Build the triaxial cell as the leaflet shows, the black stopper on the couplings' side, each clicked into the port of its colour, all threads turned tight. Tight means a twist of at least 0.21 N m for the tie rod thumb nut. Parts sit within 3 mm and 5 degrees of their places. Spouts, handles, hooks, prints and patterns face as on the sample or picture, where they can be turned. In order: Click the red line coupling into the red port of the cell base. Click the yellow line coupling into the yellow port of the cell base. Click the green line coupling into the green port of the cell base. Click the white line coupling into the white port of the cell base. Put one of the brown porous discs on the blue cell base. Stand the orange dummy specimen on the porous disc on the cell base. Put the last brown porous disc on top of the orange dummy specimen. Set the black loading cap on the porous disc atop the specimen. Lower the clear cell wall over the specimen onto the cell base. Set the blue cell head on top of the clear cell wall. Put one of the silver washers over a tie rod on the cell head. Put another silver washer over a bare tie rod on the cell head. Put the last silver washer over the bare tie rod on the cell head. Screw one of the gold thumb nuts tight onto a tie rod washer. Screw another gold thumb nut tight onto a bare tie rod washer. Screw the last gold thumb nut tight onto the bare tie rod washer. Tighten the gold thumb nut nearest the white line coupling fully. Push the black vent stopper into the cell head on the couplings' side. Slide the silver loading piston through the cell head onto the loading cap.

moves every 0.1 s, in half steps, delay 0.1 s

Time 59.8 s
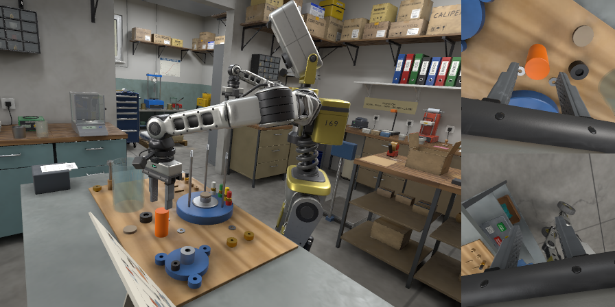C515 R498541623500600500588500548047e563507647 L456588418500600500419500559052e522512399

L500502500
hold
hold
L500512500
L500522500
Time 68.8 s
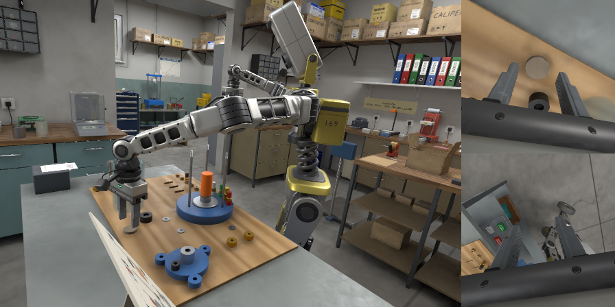C515 R498541623500600500588500548047e563508647 L432605418500600500420500560052e499522418

L500504500
hold
hold
L500512500500498500500
L500522500
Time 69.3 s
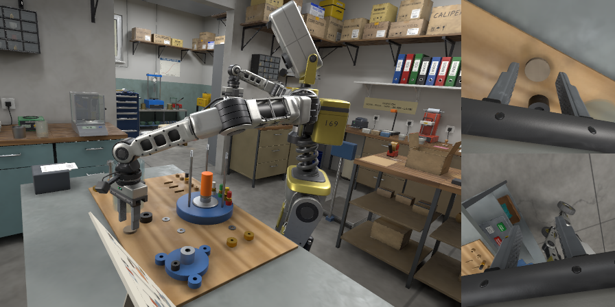C515 R498541623500600500588500548047e563508647 L432606418500600500419500559052e499522418

L500526500
L500522500
L500512500
L500504500
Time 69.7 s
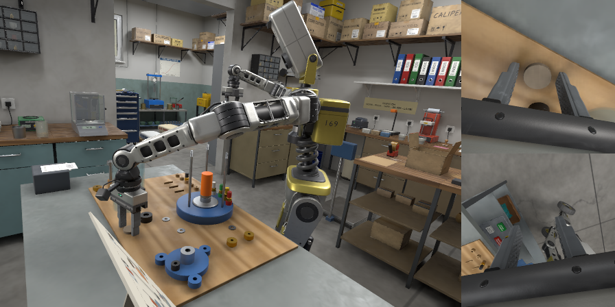C515 R498541623500600500588500548047e563508647 L433611418500600500419500559052e498525419

hold
L500500500500500500460
L500500500500500500460
L500500500500500500460
L500500500500500500490
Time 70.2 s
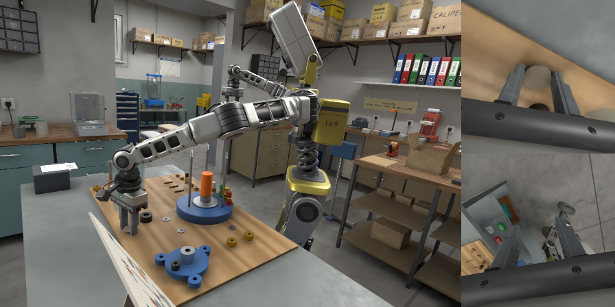C515 R498541623500600500588500548047e563508647 L432611418500600500419500559036e498525419

L500500500500500500490
L500500500500500500490
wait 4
L500490500
L501476502
L508458507
L517442513500502500500
